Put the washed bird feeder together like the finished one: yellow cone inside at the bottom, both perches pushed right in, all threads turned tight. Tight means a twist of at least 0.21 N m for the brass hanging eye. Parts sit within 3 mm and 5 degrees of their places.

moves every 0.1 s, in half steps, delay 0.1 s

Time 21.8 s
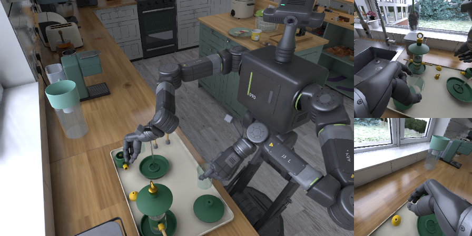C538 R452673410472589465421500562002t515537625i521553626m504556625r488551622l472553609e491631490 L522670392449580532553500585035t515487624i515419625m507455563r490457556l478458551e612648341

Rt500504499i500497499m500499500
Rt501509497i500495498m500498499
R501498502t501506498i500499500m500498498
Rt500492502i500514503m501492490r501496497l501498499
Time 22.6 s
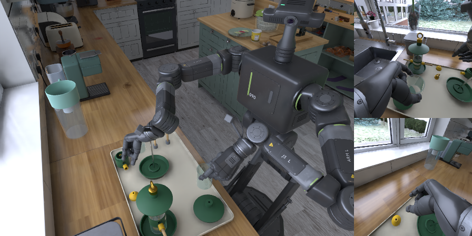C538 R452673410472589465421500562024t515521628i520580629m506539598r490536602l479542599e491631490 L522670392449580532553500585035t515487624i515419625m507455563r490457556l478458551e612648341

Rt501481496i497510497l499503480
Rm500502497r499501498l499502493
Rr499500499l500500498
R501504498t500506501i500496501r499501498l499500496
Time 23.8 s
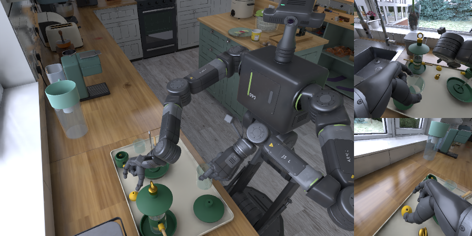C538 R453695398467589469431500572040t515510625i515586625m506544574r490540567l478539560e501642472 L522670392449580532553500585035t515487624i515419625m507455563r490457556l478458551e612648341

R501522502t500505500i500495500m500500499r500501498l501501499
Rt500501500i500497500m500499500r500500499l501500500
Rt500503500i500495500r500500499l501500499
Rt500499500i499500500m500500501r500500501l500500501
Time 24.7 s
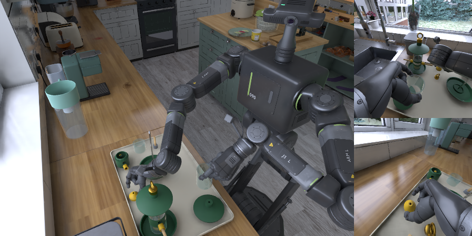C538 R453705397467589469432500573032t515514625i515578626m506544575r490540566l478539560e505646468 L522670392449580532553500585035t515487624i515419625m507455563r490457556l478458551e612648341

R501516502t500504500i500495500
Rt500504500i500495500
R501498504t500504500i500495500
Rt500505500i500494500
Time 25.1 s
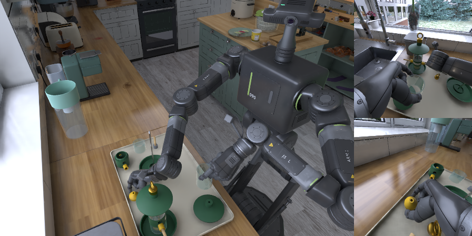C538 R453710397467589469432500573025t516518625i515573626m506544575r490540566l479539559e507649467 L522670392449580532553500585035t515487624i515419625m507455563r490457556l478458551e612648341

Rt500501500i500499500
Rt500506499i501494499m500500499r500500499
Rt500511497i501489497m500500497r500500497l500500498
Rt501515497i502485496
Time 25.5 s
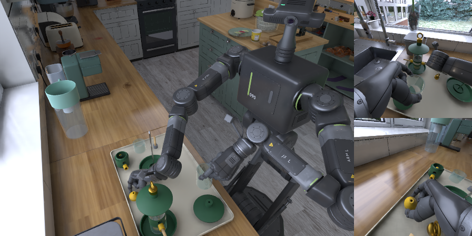C538 R453710397467589469432500573022t516520625i515571626m506544574r490540566l479539559e507649467 L522670392449580532553500585035t515487624i515419625m507455563r490457556l478458551e611648341

Rm500500497r500500497l501500497
Rt501516497i502485496m500500497r500500497
R501478502m500500497l501501497
R501452504m500500497r500500497
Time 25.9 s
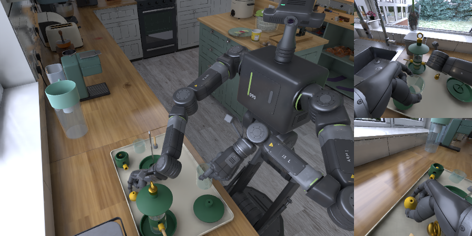C538 R454710397467589469432500573021t515521624i516569625m506544570r490540562l479539556e507649467 L522670392449580532553500585035t515487624i515419625m507455563r490457556l478458551e611648341

R498424514499496502500
R498410531500492500500m500500497r500501497l500500498e455462552
R495400542500488500500
R495396548500484500500m500500497r500501497l500500498
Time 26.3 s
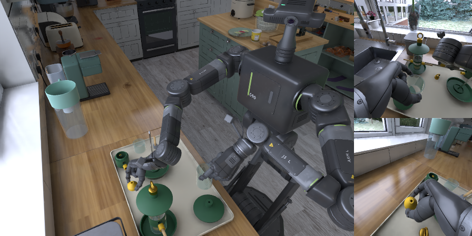C538 R453694400468589468429500570021t515521624i516569625m506544567r490540559l479540554e500642474 L522670392449580532553500585035t515487624i515419625m507455563r490457556l478458551e612648341

R495396550500484500500
R495398550500484500500t502516497m500500497r500501498l500501499
R499400549500484500500
R503398552500482500500
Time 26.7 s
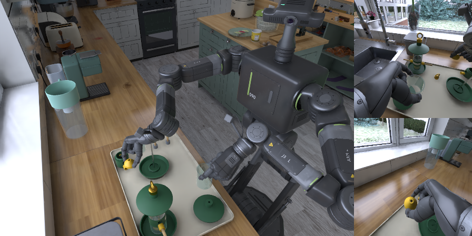C538 R452673410471589464421500562021t515521624i516569625m506544564r490541557l479541552e491632489 L522670392449580532553500585035t515487624i515419625m507455563r490457556l478458551e612648341

R514404557500482500500m500501499r499501499l500501499
R529414563501482498500
R552438563501482498500e491480572
R570466562500482500500
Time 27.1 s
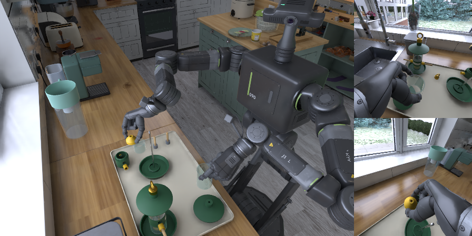C538 R456654422477589461414500551021t516521624i516569625m506545562r490542556l478542551e487622504 L522670392449580532553500585035t515487624i515419625m507455563r490457556l478458551e612648341

R573488552500484500500e498494555
R562496539500490500500e501480542 Le500500500
R539500523501494498500e502478523
hold
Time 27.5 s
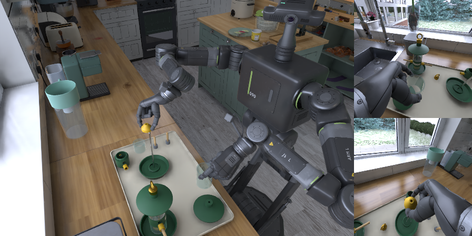C538 R470651432480589458409499542021t516521624i516569625m506545562r490542556l478542551e486619517 L522670392449580532553500585035t515487624i515419625m507455563r490457556l478458551e612647341

hold
hold
hold
hold
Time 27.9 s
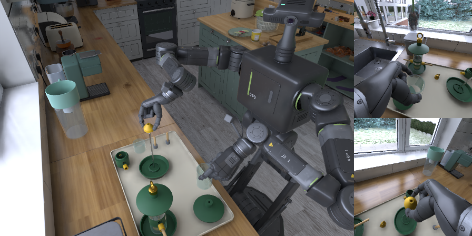C538 R470651432481589459409500541021t516521624i516569625m506545562r490542556l478542551e487618518 L522670392449580532553500585035t515487624i515419625m507455563r490457556l478458551e612648341

hold
R503498503
R504498501
hold
hold
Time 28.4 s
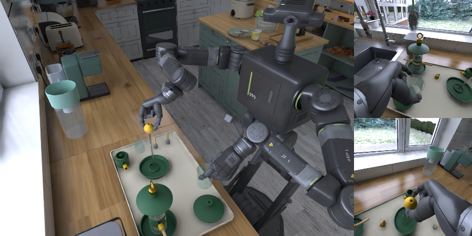C538 R471651432481589459409500541021t516521624i516569625m506545562r490542556l478542551e487618518 L522670392449580532553500585035t515487624i515419625m507455563r490457556l478458551e612648341

hold
R499504504499500496500
R499512504498500493500
R499520504
R499526502501500498500
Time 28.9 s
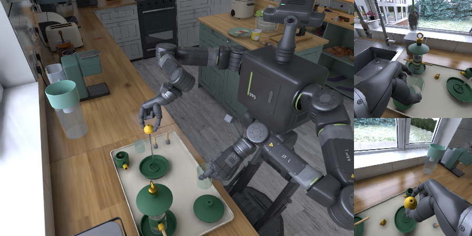C538 R471653432484589458409503542021t516521624i516569625m506545562r490542556l478542551e487619518 L522670392449580532553500585035t515487624i515419625m507455563r490457556l478458551e612648341

R501540502
R502558501
R502576501
R501590502
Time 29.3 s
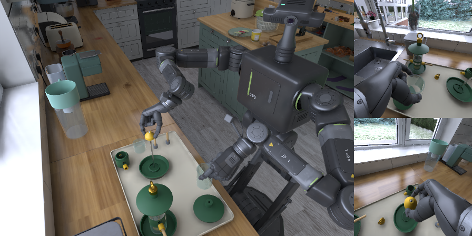C538 R470664432485590459409504542021t516521624i516569625m506545562r490542556l478542551e486623519 L522670392449580532553500585035t515487624i515419625m507455563r490457556l478458551e612648341

R501598502
R501600502
R503600503
R501596502
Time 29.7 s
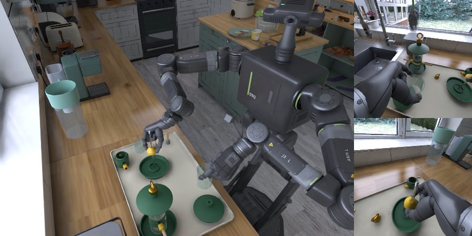C538 R470685432485590459409504542021t516521624i516569625m506545562r490542556l478542551e487633519 L522670392449580532553500585035t515487624i515419625m507455563r490457556l478458551e612648341

R501588502
R501574502
R501556502t503516497i501486497r500501500
R501538502
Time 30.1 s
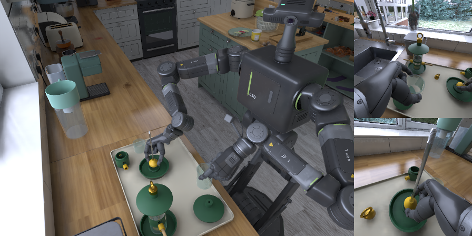C538 R470703432485590459409503542021t516521624i516569625m506545562r490542556l478542551e488642518 L522670392449580532553500585035t515487624i515419625m507455563r490457556l478458551e612648341

R502518501
hold
R501498502t500515497
hold
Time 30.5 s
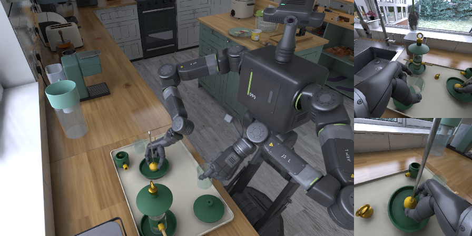C538 R471706432484590458409503542021t518521625i515570625m506545562r490543556l478542551e489645517 L522670392449580532553500585035t515487624i515419625m507455563r490457556l478458551e612648341

hold
Rt500508499i501493499
R501496502t501500500i500500501
Rt501499500i500501500
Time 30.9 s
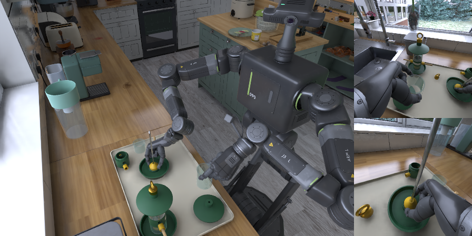C538 R471706432484590459409503542022t517521625i515570626m506545562r490543556l478542551e489645517 L522670392449580532553500585035t515487624i515419625m507455563r490457556l478458551e612648341

Rt501499500i500501500
Rt500498500i500502499
R501494502t500497500i500503500
R502474507t499492500i500509500m500499504r500498503l500499503
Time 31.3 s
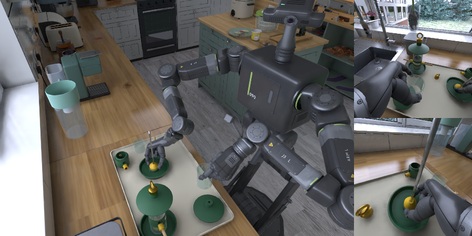C538 R471706432484590459409503542025t518519625i515572626m506545562r490543556l478542551e489645517 L522670392449580532553500585035t515487624i515419625m507455563r490457556l478458551e612648341

R506454516t498488500i500513500m500499506r500497504
R511442538498502499500t498485500i500516500m500501507r500499505l501498506
R509442560498506501500t498490500m500500506r500499503l501499503
R485444571497516505500m500500505r500500502l500500503
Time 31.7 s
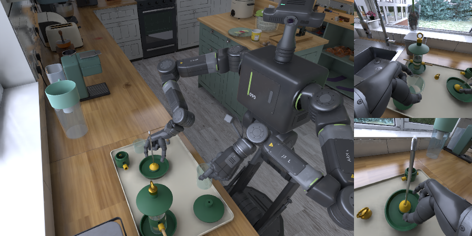C538 R472697438484589458410504543046t516505625i515588626m506545569r490541561l478540555e488641521 L522670392449580532553500585035t515487624i515419625m507455563r490457556l478458551e612648341

R460450572496526507500m500499504r500500502l500500502
R444464570494532507500r500500502
R438482570494536509500m500500502r500500502
R439506567494534509500m500500501r500500502l501500501
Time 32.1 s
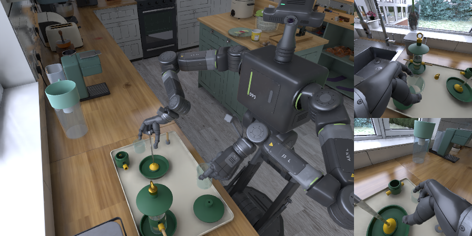C538 R462688452472587459419502559050t515502625i515591626m506544573r490541563l478540558e489637533 L522670392449580532553500585035t515487624i515419625m507455563r490457556l478458551e612648341

R444526562496530509500r500500502
R462540544498520506500r500500502
R484542521499510502500l500499501
R497526505
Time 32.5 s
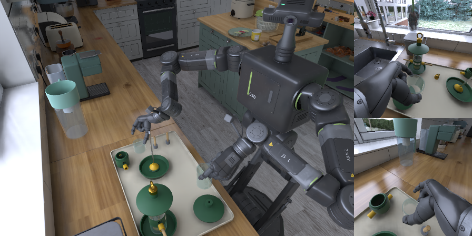C538 R452694463461584463431500573050t515502625i515591626m506544574r490540565l479540559e491639539 L522670392449580532553500585035t515487624i515419625m507455563r490457556l478458551e612648341

R501508502
hold
hold
hold
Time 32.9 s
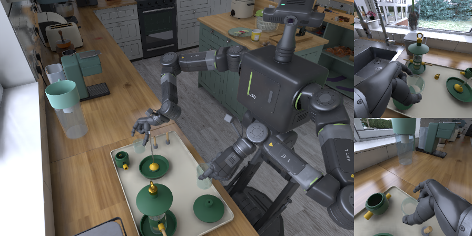C538 R451697463460584463432500573050t515502625i515591626m506544574r490540566l478539559e491641538 L522670392449580532553500585035t515487624i515419625m507455563r490457556l478458551e612648341

R502514501t500503500i500497500
R502530499
R502532499
R502522501t500502500i500497500
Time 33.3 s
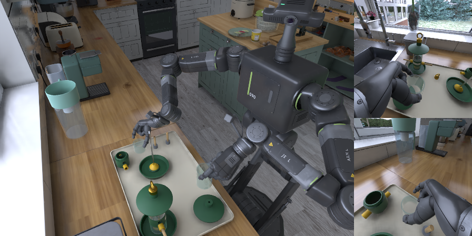C538 R451701463460584463432500573047t515504625i515588626m506544574r490540566l478539559e491642538 L522670392449580532553500585035t515487624i515419625m507455563r490457556l478458551e612648341

Rt500502500
R504500501t500502500i500497500
Rt500502500i500497500
R502498501t500502500i500497500
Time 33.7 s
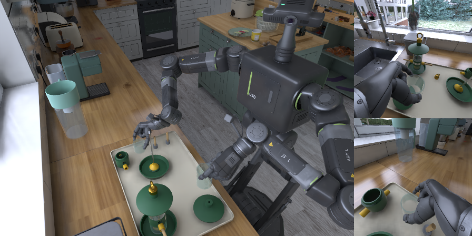C538 R452703463460584463432500573043t515506625i515586626m506544574r490540566l478539559e491644537 L522670392449580532553500585035t515487624i515419625m507455563r490457556l478458551e612648341

Rt500502500i500497500
Rt500502500i500497500 L502498501
Rt500502500i500497500
Rt500503500i500496500
Ri500495500
Rt500499500i500499500
Rt500505499i501494499m500500499r500500499l501500499
R502494501t501513499i502488498m500500497r500500497l501500497
R502470501t501518498i502483497
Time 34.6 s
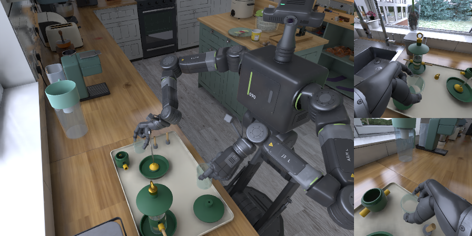C538 R451703463460584463432500573038t515509625i515580626m506544574r490540566l479539559e491644537 L522670392449580532553500585035t515487624i515419625m507455563r490457556l478458551e612648341

R504444499499498502500i501485498m500500497r500500497
R517420490499494502500t501520498i501482497m500500497r500500497l501501497
R532408482500490500500m500500497
R540400475500488500500t501519498m500500497r500500497
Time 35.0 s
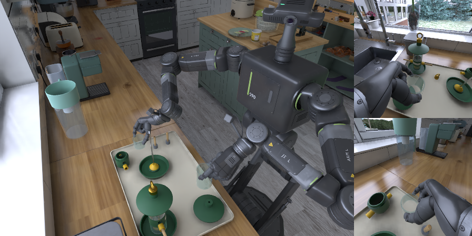C538 R453693462460584462430500572036t515510624i515579625m506544570r490540562l479539556e491640539 L522670392449580532553500585035t515487624i515419625m507455563r490457556l478458551e612648341

R543402472500486500500m500500497r500501497l500500498e491452494
R546404469500484500500
R546402469500484500500m500500497r500501497l500500498
R546400469500484500500
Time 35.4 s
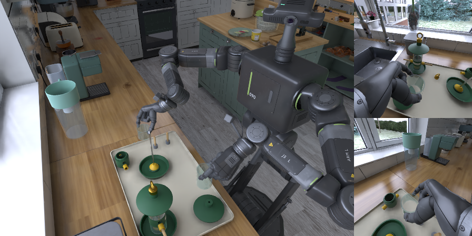C538 R461673456464584458424500565036t515510624i514578625m506544567r490541559l479540553e489630537 L522670392449580532553500585035t515487624i515419625m507455563r490457556l478458551e612648341

R546404469500484500500m500500497r500501498l500501499e495438478
R545402464500482500500e498424477
R538408458500482500500e502416476
R521428444500482500500m500501499r499501499l500501499e501438463
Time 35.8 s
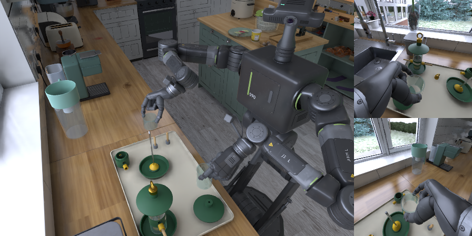C538 R471653449470584454416499555036t515510624i514578625m506544563r490542556l479541552e488618532 L522670392449580532553500585035t515487624i515419625m507455563r490457556l478458551e612648341

R504452431500480500500
R488482435499484498500
R480504449498490499500
R484508473500494500500
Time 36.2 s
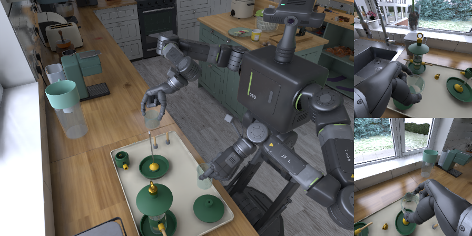C538 R473642436476584451410500544036t515510624i514578625m506545563r490542556l478542551e488609524 L522670392449580532553500585035t515487624i515419625m507455563r490457556l478458551e612648341

hold
R501498502
hold
hold
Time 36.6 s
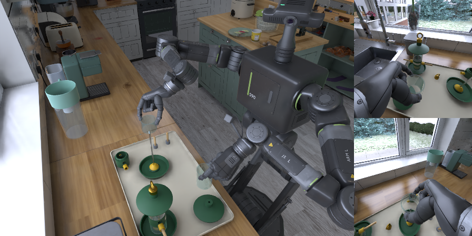C538 R471644432478584451409500541036t515510624i514578625m506545563r490542556l478542551e488610522 L522670392449580532553500585035t515487624i515419625m507455563r490457556l478458551e612648341

R499524502
R499552504
R501578504
R501592504
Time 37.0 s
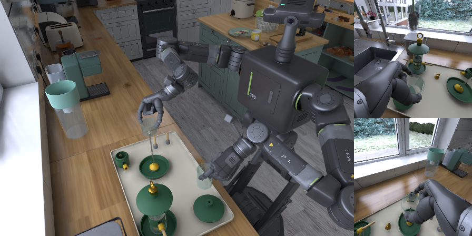C538 R471649432478584451409500541036t515510624i514578625m506545563r490542556l478542551e487613522 L522670392449580532553500585035t515487624i515419625m507455563r490457556l478458551e612648341

R501600502
R501602502
R501602502
R501604502
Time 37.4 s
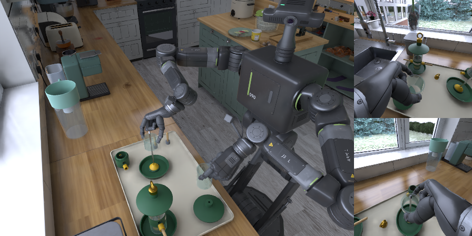C538 R470670432478584451409500541036t515510624i514578625m506545563r490542556l478542551e486624522 L522670392449580532553500585035t515487624i515419625m507455563r490457556l478458551e612648341

R503602503
R504592501
R501572502
R501554502
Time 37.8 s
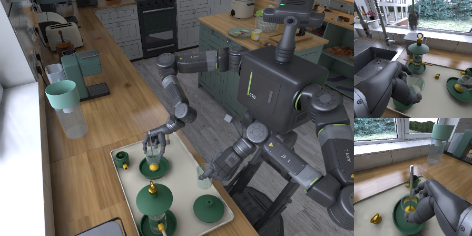C538 R471692432478584451409500541036t515510624i514578625m506545563r490542556l478542551e487635520 L522670392449580532553500585035t515487624i515419625m507455563r490457556l478458551e612648341

R501536502
R502522501
R501512502
R501502502e499494496
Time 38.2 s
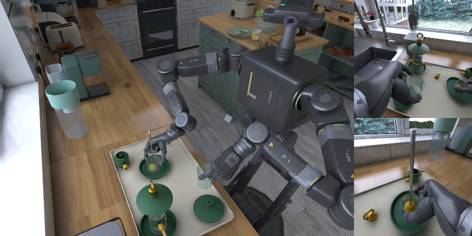C538 R471701433478584451409500541036t515510624i514578625m506545563r490542556l478542551e488640519 L522670392449580532553500585035t515487624i515419625m507455563r490457556l478458551e612648341

hold
hold
hold
Rt499510499i501491499
Rt499500500i500500501
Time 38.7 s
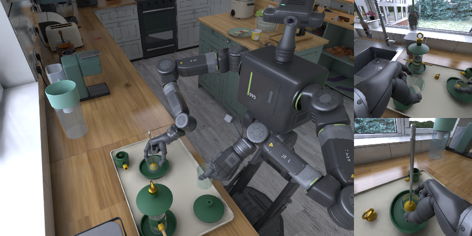C538 R471701433478584451409500541036t515510624i514578625m506545563r490542556l478542551e487639518 L522670392449580532553500585035t515487624i515419625m507455563r490457556l478458551e612648341

R501496502t500499500i500501500
Rt500498500i500501500
Rt500498500i500502499 Lt502481497r500499500
R500498500t500497500i500502500
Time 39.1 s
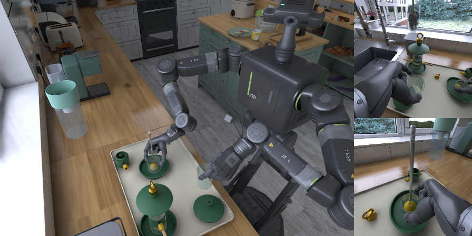C538 R471701433478584451409500541040t515508624i514581625m506545563r490542556l478542551e487639519 L522670392449580532553500585035t515487624i515419625m507455563r490457556l478458551e612648341

Rt500493500i500510500m500499504r500500503l500499503
R503494503t500493500i500511500m500499506r500499503
R508476517t500496500r500498507l501498506
R510456534i501503500m500500506r500500504l500499504
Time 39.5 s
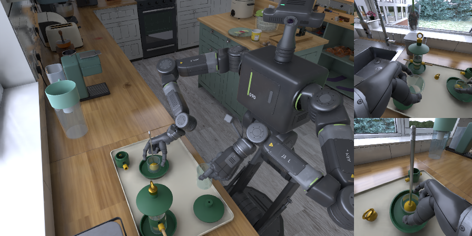C538 R471700433478584451409500541051t515502624i514591625m506544567r490542558l478541553e487639519 L522670392449580532553500585034t515486624i515419625m507455563r490457556l478458551e612648341

R496446555499498502500m500500506r500499503l500500503
R471448571498496501500r500500502l500500502
R438450569498492499500m500500503
R415456554498490499500r500500502
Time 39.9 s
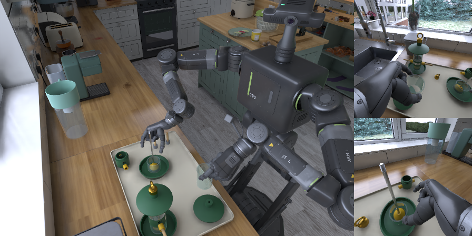C538 R467690444478583449408500539052t515501624i515592625m506544573r490541563l478540558e488633531 L522670392449580532553500585034t515486624i515419625m507455563r490457556l478458551e612648341

R400470525498490501500r500500502l501500501
R393486497498490501500l501500501
R397504467498492501500r500500502
R409518453498492501500e486506451
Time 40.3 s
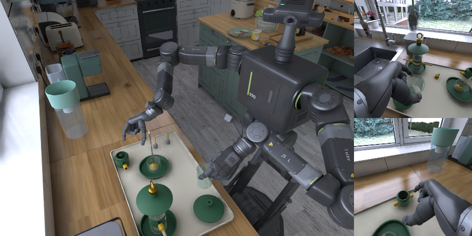C538 R446685448482583447405500533052t515501624i515592625m506544574r490541565l479540559e490629542 L522670392449580532553500585034t515486624i515419625m507455563r490457556l478458551e612648341

R440534461498494501500e488516451
R470540480e494518469
R493532494
hold
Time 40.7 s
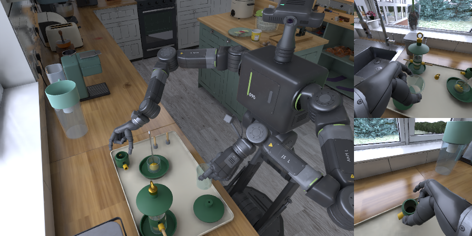C538 R435693441484582445404500529052t515501624i515592625m506544574r490541566l479540559e488631533 L522671392449580532553500585034t515486624i515419625m507455563r490457556l478458551e612648341

hold
hold
hold
hold
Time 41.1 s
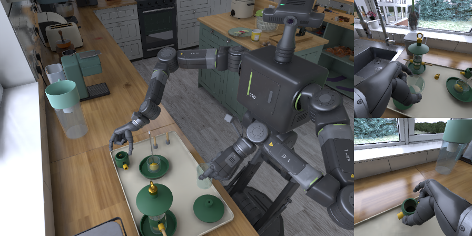C538 R435693441483582445404500529052t515501624i515592625m506544574r490541566l479540559e488632532 L522670392449580532553500585034t515486624i515419625m507455563r490457556l478458551e612648341

hold
R502498499
hold
hold
hold
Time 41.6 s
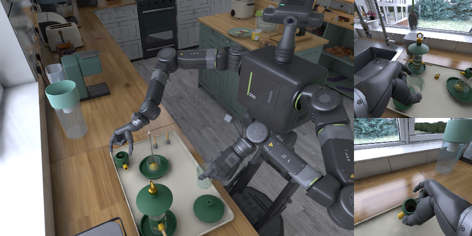C538 R435693440483582445404500529052t515501624i515592625m506544574r490541566l479540559e488632532 L522670392449580532553500585034t515486624i515419625m507455563r490457556l478458551e612648341

R502520501t500505500i500495500
R502540501
R502540501t500505500i500495500
R502526501t500504500i500495500
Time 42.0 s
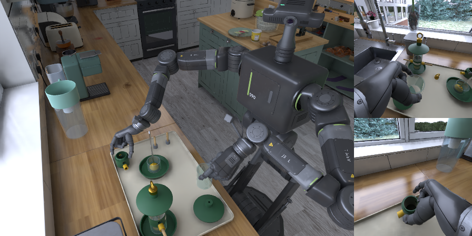C538 R435699440483582445404500529046t515505624i515588625m506544574r490541566l479540559e488634531 L522670392449580532553500585034t515486624i515419625m507455563r490457556l478458551e612648341

R502512501t500504500i500495500
Rt500504500i500495500
R501498502t500504500i500495500
Rt500504500i500495500
Rt500502500i500497500
Rt501509499i501491499m500500498r500500498l500500499
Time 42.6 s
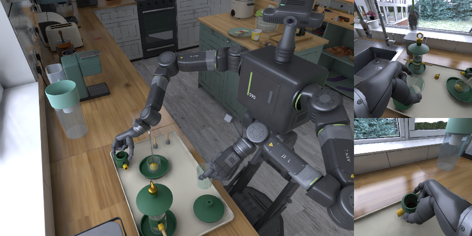C538 R435701440483582445404500529038t515510624i515581625m506544574r490541566l479540559e488636531 L522670392449580532553500585034t515486624i515419625m507455563r490457556l478458551e612648341

Rt501516498i501484498m500500497r500500497l500500497
Rt501517498i501483498m500500497l501500497
Rt500519498i501481497m500500497r500500497
R502492501m500500497r500500497l501501498
R502470501t501519498m500500497l500500498
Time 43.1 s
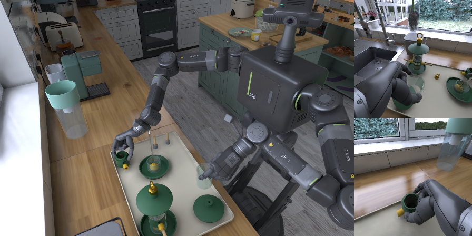C538 R435701440483582445404500529036t515511624i515580625m506544570r490540563l479540556e488636531 L522670392449580532553500585034t515486624i515419625m507455563r490457556l478458551e612648341

R506444502m500500497r500500497l500500498
R521420506m500500497l500500498
R538406506500502500500
R547400508m500500497r500501497l500501498
